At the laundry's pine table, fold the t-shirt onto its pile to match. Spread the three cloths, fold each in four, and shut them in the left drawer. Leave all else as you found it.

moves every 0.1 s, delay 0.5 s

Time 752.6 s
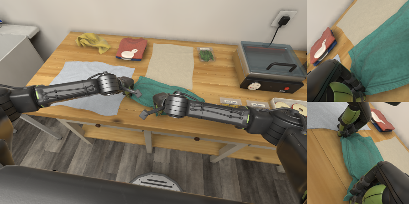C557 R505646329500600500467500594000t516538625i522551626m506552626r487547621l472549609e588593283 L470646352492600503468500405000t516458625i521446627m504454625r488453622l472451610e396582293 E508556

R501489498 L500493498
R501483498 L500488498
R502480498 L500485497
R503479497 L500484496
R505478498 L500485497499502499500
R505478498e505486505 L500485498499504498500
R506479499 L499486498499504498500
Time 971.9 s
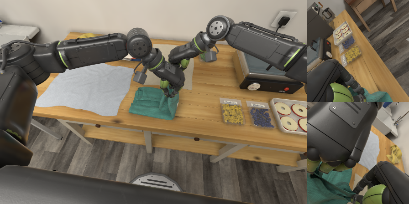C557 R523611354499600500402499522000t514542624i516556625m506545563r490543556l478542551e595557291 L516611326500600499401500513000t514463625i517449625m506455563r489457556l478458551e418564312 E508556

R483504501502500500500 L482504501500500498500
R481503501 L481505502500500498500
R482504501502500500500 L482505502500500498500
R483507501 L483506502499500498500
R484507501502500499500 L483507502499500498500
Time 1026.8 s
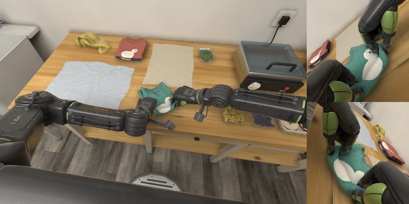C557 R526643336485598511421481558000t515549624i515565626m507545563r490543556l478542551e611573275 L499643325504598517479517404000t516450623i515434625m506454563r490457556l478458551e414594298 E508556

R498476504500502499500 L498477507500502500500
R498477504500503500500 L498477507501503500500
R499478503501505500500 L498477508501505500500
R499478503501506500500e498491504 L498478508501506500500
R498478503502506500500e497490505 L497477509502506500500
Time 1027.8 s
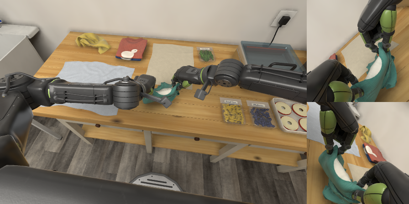C557 R525618343487598514428481567000t515549624i515565626m507545563r490543556l478542551e612560277 L497619335506598518468519407000t516450623i515434625m506454563r490457556l478458551e408579303 E508556

R499478501503507500500 L499478510502507500500e495485501
R500479500503508500500 L500479509503508500500
R500478500504509500500 L500478509505508500500
R500478500505509500500 L500477508505509500500
R500479499505509500500 L500478508505509500500
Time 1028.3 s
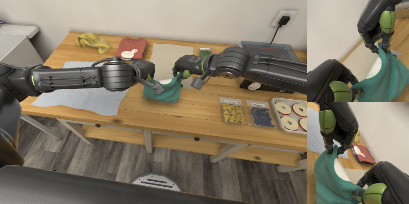C557 R525607345489598518437479575000t515549624i515565626m507545563r490543556l478542551e612556278 L495607341507598520457521412000t516450623i515434625m506454563r490457556l478458551e403570303 E508556

R500479499504509500500 L500478508505509500500
R499480499504508500500 L500481508504508499500
R500483499504506500500 L501484506503506499500
R500489498502505500500 L501488504502505500500
R500493498501504499500 L501492502502503500500
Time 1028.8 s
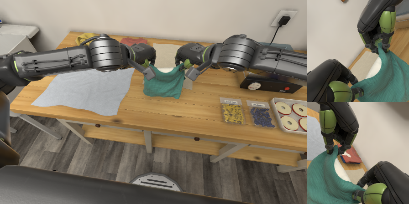C557 R525596346491596526448473581000t515549624i515565626m507545563r490543556l478542551e612554278 L496596346510596525445526421000t516449623i515434625m506454563r490457556l478458551e400565302 E508556

R500496499
R500498499501500500500
R500500498 L500500498
hold
hold
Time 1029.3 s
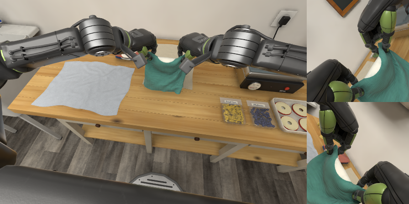C557 R525588346495595532458469585000t514549624i515565626m507545563r490543556l478542551e610552280 L496588350514595529436531430000t517449623i515434625m506454563r490457556l478458551e398561301 E508556

hold
hold
hold
hold
hold
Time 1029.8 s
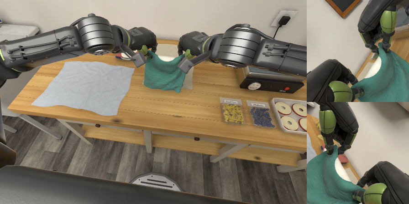C557 R525587346495594533459468585000t514549624i515565626m507545563r490543556l478542551e610551280 L496587351514594530436532430000t517449623i515434625m506454563r490457556l478458551e398560301 E508556

hold
hold
hold
hold
hold
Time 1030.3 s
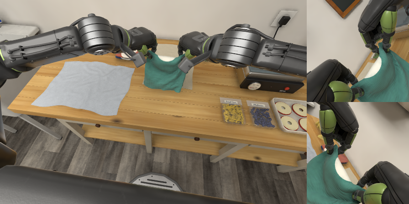C557 R525587346495594533459468585000t514549624i515565626m507545563r490543556l478542551e610551280 L496587351514594530436532430000t517449623i515434625m506454563r490457556l478458551e398560301 E508556

hold
hold
hold
hold
hold
hold
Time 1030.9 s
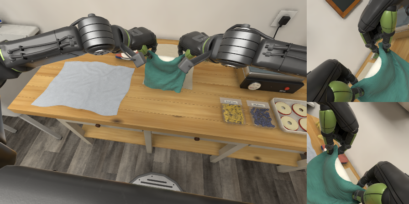C557 R525587346495594533459468585000t514549624i515565626m507545563r490543556l478542551e610551280 L496587350514594530436532430000t517449623i515434625m506454563r490457556l478458551e398560301 E508556

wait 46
B501502500
B504509500
B509519500
B514530500
B519539501
B522547501
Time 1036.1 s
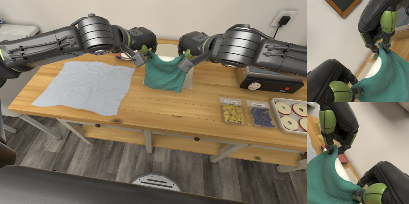C557 R525587346495594533459468585000t514549624i515565626m507545563r490543556l478542551e610551280 L496587351514594530436532430000t517449623i515434625m506454563r490457556l478458551e398560301 E508556

B525553501
L500500498500501500500 B527557500
L499500500 B528559500
B528559501
B528558501
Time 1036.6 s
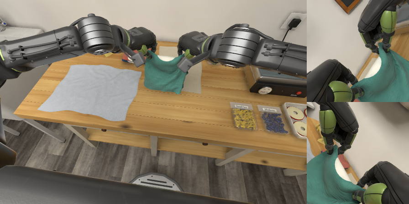C557 R525587347495594533459468585000t514549624i515565626m507545563r490543556l478542551e611551279 L496587351514594530436532430000t517449623i515434625m506454563r490457556l478458551e400560300 E508556

B526554501
B524550500
B520543500
B516534500
B512524500
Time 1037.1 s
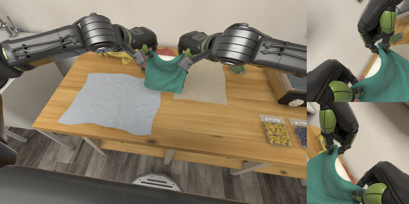C557 R526587350496594533459468585000t514549624i515565626m507545563r490543556l478542551e613552282 L497587354514594530435531431000t517449623i515434625m506454563r490457556l478458551e402561303 E508556

B507514500
hold
hold
hold
hold
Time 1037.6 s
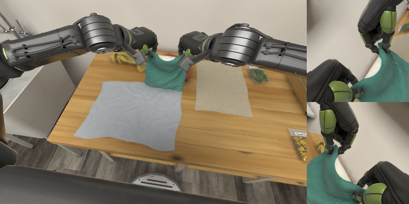C557 R526587349496594533459468585000t514549624i515565626m507545563r490543556l478542551e613552281 L497587353515594529435532430000t517449623i515434625m506454563r490457556l478458551e402560303 E508556

hold
hold
hold
hold
hold
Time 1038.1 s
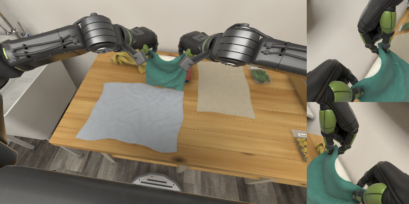C557 R526587349495594533459468585000t514549624i515565626m507545563r490543556l478542551e609552284 L497587353514594530435531431000t517449623i515434625m506454563r490457556l478458551e399561305 E508556

R503498502501500500500 L502498502501500500500
R504497507502500500500 L504497507502500500500
R507497513503500500500 L506497513503500500500
R510496517504500499500 L509496518505500499500
R512496521505500499500 L511496521506500499500
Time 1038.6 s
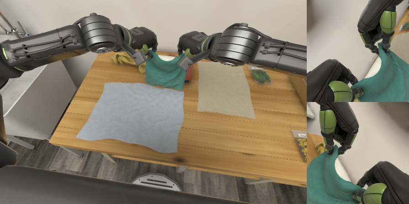C557 R526587349495594533459468585000t514549624i515565626m507545563r490543556l478542551e610552283 L497588353514595529435531431000t517449623i515434625m506454563r490457556l478458551e399561304 E508556

R513496523506500499500 L512495523506500499500
R513497524507500499500 L512496525506500499500
R513497525507501499500 L512497526507500499500
R513497525507501499500e499502501 L511498525507500499500
R512498524506500499500 L510498525507500499500
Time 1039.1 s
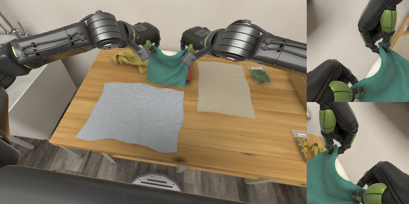C557 R529586356496593537458464584000t514549624i515565626m507545563r490543556l478542551e610552283 L500586360515593534436536432000t517449623i515434625m506454563r490457556l478458551e402561307 E508556

R512498524506500499500 L510498525507500499500
R512499524506500499500 L511499525507500499500e516503507
R511499525507500499500 L511499525506500499500
R511499525506500499500 L510499525506500499500
R512500525506501500500 L510500525506500499500
